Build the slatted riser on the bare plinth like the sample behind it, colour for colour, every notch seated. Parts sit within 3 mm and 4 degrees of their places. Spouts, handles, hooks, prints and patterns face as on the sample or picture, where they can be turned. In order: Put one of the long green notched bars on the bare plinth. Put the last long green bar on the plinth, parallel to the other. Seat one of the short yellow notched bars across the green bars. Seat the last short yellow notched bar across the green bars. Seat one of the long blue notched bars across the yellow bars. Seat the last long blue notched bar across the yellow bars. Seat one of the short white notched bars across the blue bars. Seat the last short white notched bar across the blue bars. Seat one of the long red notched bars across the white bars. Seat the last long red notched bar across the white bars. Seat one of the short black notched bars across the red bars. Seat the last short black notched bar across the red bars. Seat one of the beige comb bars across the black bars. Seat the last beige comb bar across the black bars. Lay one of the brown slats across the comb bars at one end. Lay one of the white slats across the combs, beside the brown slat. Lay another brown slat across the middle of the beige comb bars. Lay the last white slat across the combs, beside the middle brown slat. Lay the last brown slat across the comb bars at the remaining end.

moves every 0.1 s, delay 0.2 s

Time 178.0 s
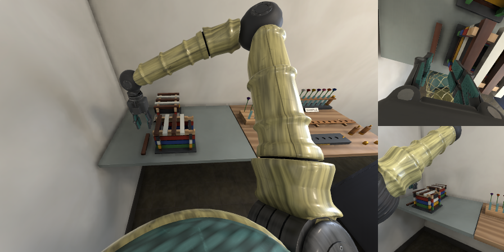C541 R439613379501600500600499505046e550509369 E474541

R490551499
R496544500e484517508
R500535500
R501522499
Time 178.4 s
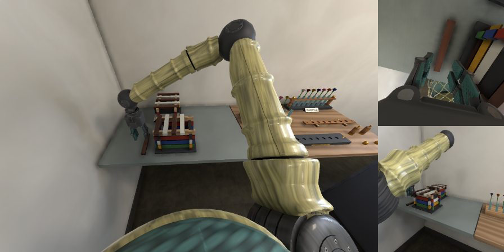C541 R434634378500600499600500505046e539518373 E474541

R501513499
R500506500
hold
hold
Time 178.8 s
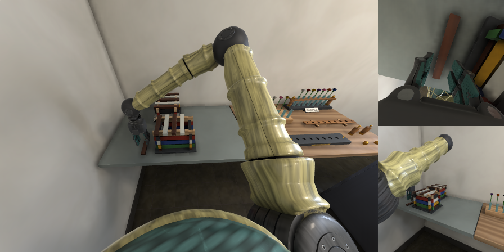C541 R434641378500600500600500505046e537521374 E474541

hold
R500501504500499500500
R500503508
R499505509
R499506508
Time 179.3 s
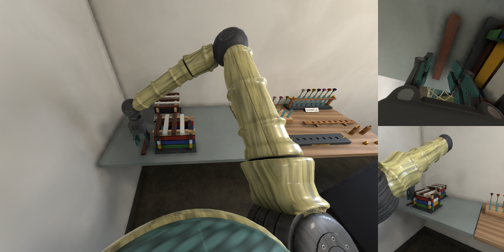C541 R434641380500600500600500506046e537521375 E474541

R499507506
R500508504
R500509502
R500510500
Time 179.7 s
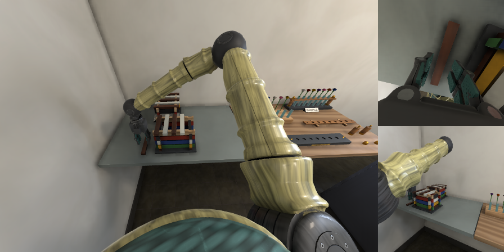C541 R434644383500600500600500506046e537524376 E474541

R500510499
R500510500
R500510500
R500510500500500500470
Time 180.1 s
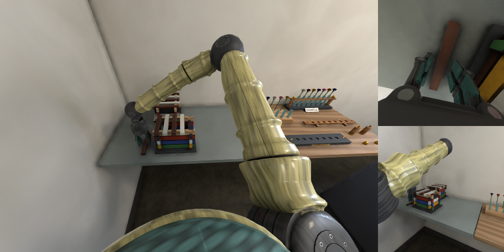C541 R434648383500600500600500506046e535526377 E474541

R500506500
R500502500
hold
hold
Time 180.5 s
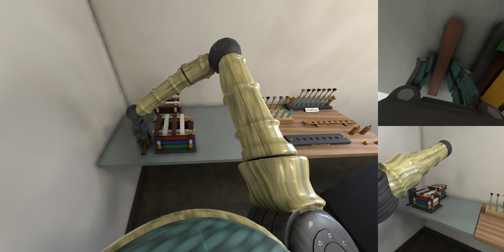C541 R434651383500600500600500506023e535528377 E474541

hold
hold
R499487499
R500472499
R501457500e511475490
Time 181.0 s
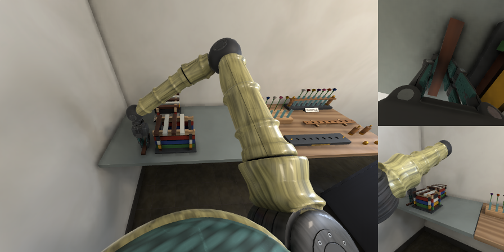C541 R434650383500600500600500506024e535527377 E474541

R503449500e515473489
R507446500
R513448500
R521450502
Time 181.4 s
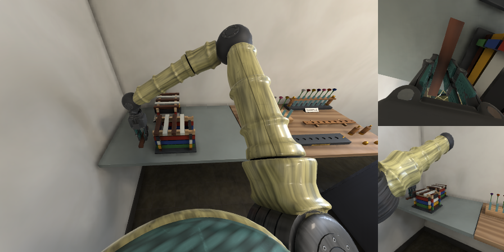C541 R435629383500600500600500506024e542517373 E474541

R527453502500501499500
R534460503
R540466504e544486487
R546473504e548490487
